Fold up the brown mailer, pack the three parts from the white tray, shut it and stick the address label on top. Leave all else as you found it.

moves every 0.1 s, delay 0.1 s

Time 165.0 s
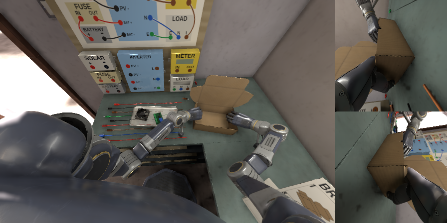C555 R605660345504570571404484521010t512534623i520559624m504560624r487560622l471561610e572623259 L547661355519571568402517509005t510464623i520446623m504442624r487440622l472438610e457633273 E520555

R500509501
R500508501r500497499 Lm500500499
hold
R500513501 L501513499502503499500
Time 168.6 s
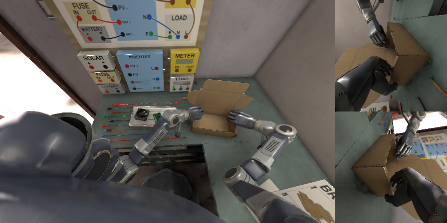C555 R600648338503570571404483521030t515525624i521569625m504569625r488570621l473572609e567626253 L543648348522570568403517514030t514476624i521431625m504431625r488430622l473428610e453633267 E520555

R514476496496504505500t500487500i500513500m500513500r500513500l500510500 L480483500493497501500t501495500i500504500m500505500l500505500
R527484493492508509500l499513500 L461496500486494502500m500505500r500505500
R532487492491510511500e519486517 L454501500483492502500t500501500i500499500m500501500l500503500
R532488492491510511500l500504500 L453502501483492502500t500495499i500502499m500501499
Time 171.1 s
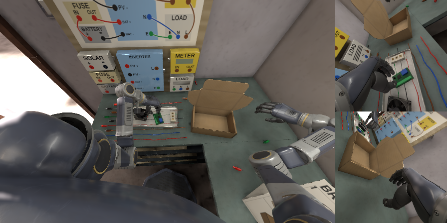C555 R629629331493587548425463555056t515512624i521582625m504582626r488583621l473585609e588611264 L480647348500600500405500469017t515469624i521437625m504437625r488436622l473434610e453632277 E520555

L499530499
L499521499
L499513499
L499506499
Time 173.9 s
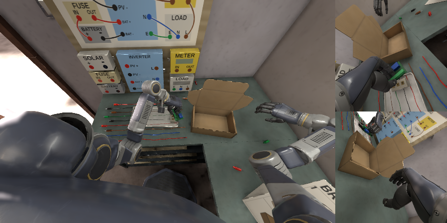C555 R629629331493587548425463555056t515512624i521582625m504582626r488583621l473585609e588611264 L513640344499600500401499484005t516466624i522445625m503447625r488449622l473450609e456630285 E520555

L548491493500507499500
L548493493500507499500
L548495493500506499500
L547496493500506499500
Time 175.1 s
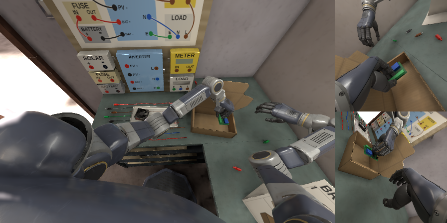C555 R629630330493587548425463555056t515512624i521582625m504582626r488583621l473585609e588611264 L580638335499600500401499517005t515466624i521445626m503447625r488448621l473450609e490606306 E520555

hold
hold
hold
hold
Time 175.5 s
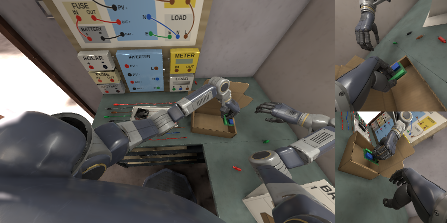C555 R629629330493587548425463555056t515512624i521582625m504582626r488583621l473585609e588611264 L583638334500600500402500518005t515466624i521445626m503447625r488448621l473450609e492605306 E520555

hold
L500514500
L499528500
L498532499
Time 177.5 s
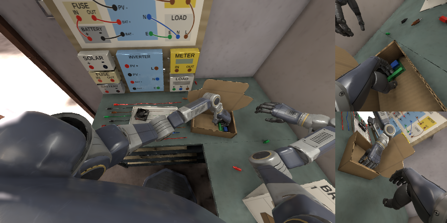C555 R629629330493587548425463555056t515512624i521582625m504582626r488583621l473585609e588611264 L583662335500600500402500518023t515471625i521433624m504432625r487436622l473436609e492609303 E520555

L499479500i500499501m501501501
L499466500i500504500m500504500
L497459499500499500500t500506500i500499500m500498500r500494500l500493500
L491458499500495500500t500514500i500489500m499488500r500489500l500485500
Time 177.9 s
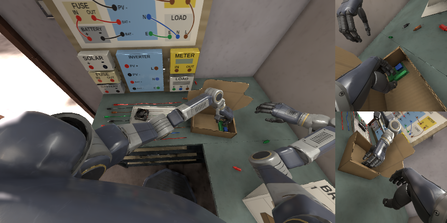C555 R629629330493587548425463555056t515512624i521582625m504582626r488583621l473585609e588611264 L583652335500600500402500518022t515471625i521433625m505434626r487435622l473434609e491609303 E520555

L484462499500490500500t500522500i500480500m500480500r500482500l498478500
L478476500500486500500t500526500i500475500m500476500r500476500l499476497
L474489500500484500500t500521500i500480500m500480500r500481501l500482495
L472495499500482500500m500488499r500484499
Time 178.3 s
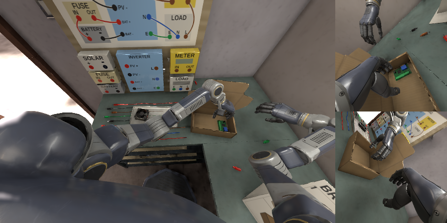C555 R629629330493587548425463555056t515512624i521582625m504582626r488583621l473585609e588611264 L575638335500600500400500501069t515495625i521410626m504411626r487413622l472408608e486612304 E520555

L472497499500482501500
L472497499500482501500r500496499
L472497500500482500500l499497499
L473498501500482500500
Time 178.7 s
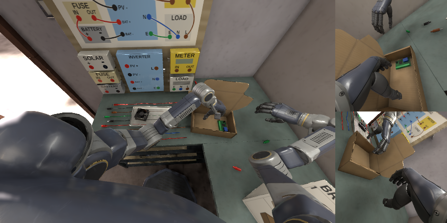C555 R629629330493587548425463555056t515512624i521582625m504582626r488583621l473585609e588611264 L563637335500600500404500473086t515504625i521403626m504403625r487402621l473405607e478620298 E520555

L473498501499482500500
L473498502500483500500
L473499502500483501500
L473500503500482501500
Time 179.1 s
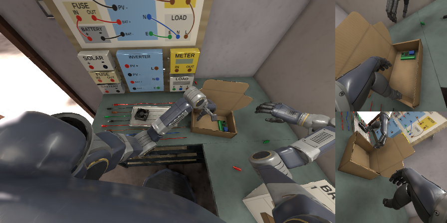C555 R629629330493587548425463555056t515512624i521582625m504582626r488583621l473585609e588611264 L552636336501600500415501447086t515504625i521403626m504403625r487402621l472402606e472625291 E520555

L473501504500482500500
L473501506500482500500
L473502506500482501500
L474502507500483501500
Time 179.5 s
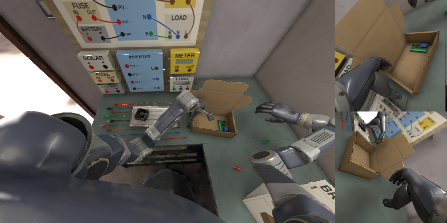C555 R629629331493587548425463555056t515512624i521582625m504582626r488583621l473585609e588611265 L540637338500600500433500426086t515504625i521403626m504403625r487402621l472402606e467628286 E520555

L474503507500483500500
L474503508500482500500
L474504509500482500500
L474504510500482500500
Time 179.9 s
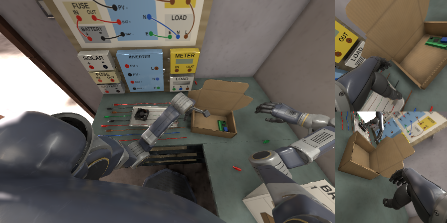C555 R629629331493587548425463555056t515512624i521582625m504582626r488583621l473585609e588611265 L527639343500600500459500409086t515504625i521403626m504403625r487402621l472402606e463631280 E520555

L474505510500482500500
L474505510500483501500
L474505510500483501500
L474504510500482500500
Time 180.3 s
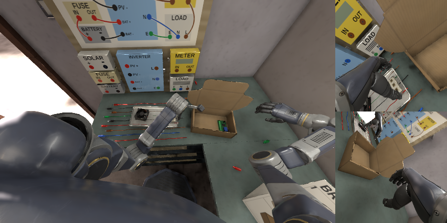C555 R629629331493587548425463555056t515512624i521582625m504582626r488583621l473585609e588611265 L517641347500600500482500402086t515504625i521403626m504403625r487402621l472402606e462631278 E520555

L476504509500483500500
L485502505500490500500
hold
hold
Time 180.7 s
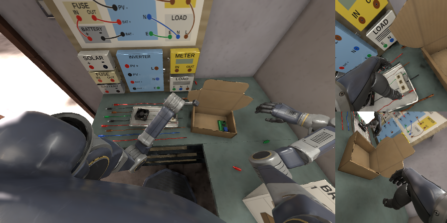C555 R629629331493587548425463555056t515512624i521582625m504582626r488583621l473585609e588611264 L510642350500600500502500400086t515504625i521403626m504403625r487402621l472402606e461631277 E520555

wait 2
L499518499
L499536499
L499538499
L499531500
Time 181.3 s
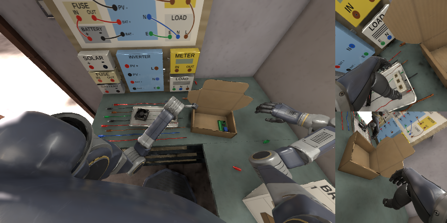C555 R629629331493587548425463555056t515512624i521582625m504582626r488583621l473585609e588611264 L510650350500600500501500400086t515503625i521403626m504403625r487402621l472402606e459632274 E520555

L499522500
L499513499
L499506499
hold
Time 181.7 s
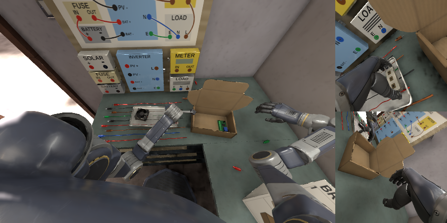C555 R629629331493587548425463555056t515512624i521582625m504582625r488583621l473585609e588611264 L510661350500600500502500400086t515503625i521403626m504403625r487402621l472402606e457633270 E520555

hold
Lt500498500i500503500m500505501r500505500l500503502
Lt500490500i500511500m500512501r500512500l500510504
Lm500511500
Lt500491500i500508500m500505500r500505500
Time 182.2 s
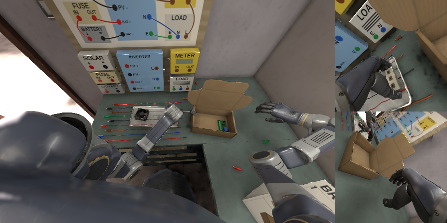C555 R629629331493587548425463555056t515512624i521582625m504582626r488583621l473585609e588611265 L510661350500600500502500400079t515501625i521406626m504408626r487407621l472406607e457633270 E520555

Lt500499500i500498500m500500499r500502500
Lt500493501i499500500m500500499
Lt500487500i500504500m500503499
Lt500486500i500506500m500504500r500502500
L499497499i500507500m500506500l500501500
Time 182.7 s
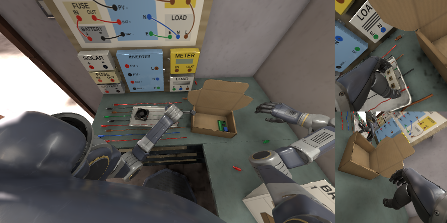C555 R629629331493587548425463555056t515512624i521582625m504582626r488583621l473585609e588611265 L510661350500600500501500400073t516497625i521410626m504410625r487413621l472412610e457633270 E520555

L500485499t499487500i500508500m500507500l500502500
L501471499500501500500r501502500
L507465498t499486500r501502500
L515465496500501500500t500486500
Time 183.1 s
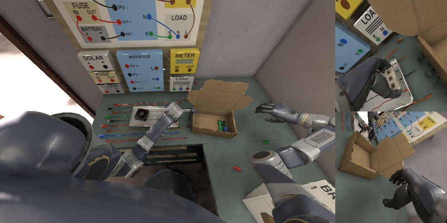C555 R629629331493587548425463555056t515512624i521582625m504582626r488583621l473585609e588610264 L510655350500600500501500400071t515497625i521411625m504410625r487413621l473414610e458633272 E520555

L527470493500502500500
L537476491500504500500
L542480490500504500500e521489525
L543484490500504500500
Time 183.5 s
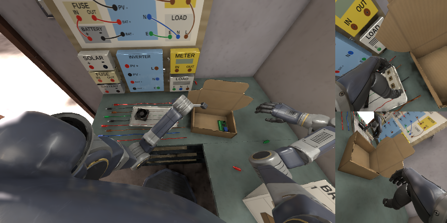C555 R629629331493587548425463555056t515512624i521582625m504582626r488583621l473585609e588611264 L522642347500600500497500400071t515497625i521411625m504411625r487414622l472414610e466630281 E520555

L543488489500504500500
L545492489500504500500
L545495489500504500500
L545498489500504499500
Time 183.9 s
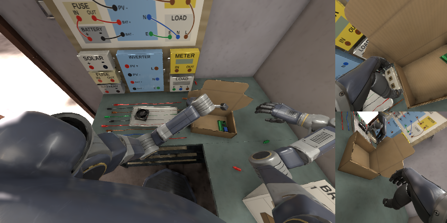C555 R629630330493587548425463555056t515512624i521582625m504582626r488583621l473585609e588611264 L542637343499600500491500400071t515497625i521411625m504411625r487414622l472414610e477624289 E520555

L545500489500504499500
L545501489500504499500
L545501489500504499500
L542501490500503499500
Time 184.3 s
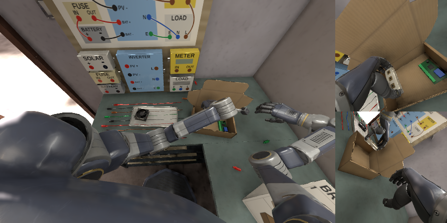C555 R629630330493587548425463555056t515512624i521582625m504582626r488583621l473585609e588611264 L562637338500600500485500401071t515497625i521411625m504411625r487414622l472414610e489617292 E520555

L525500493501502500500
hold
L498499500500500499500
hold
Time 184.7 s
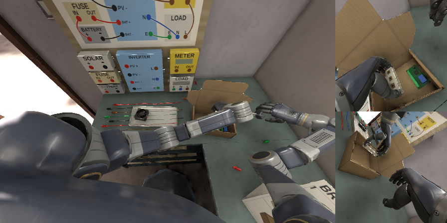C555 R629630331493587548425463555056t515512624i521582625m504582626r488583621l473585609e587611264 L574638335499600500482500402071t515497625i521411625m504411625r487414622l472414610e496612292 E520555

L498501500
L499512499
L499524499
L498529499
